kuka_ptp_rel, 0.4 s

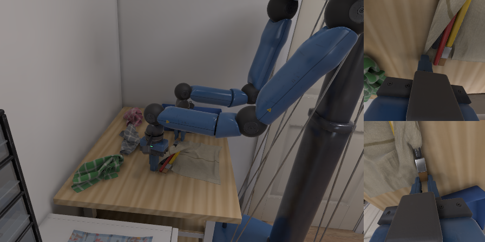R joints -12 3 96 0 -99 -58, 450 -137 24, 1 0 -100, 94 -34 1, 19. L joints -16 22 68 0 -91 -96, 547 80 13, 0 0 -100, -93 38 0, 0. Torso joints 780. Base. Camera 480 828 583, -3 -90 -44, -100 0 6

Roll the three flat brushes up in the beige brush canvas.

R: PTP_REL {A1 0.89, A2 -0.51, A3 0.58, A4 0.01, A5 -0.06, A6 -0.89}
R: GRIP(15.7)
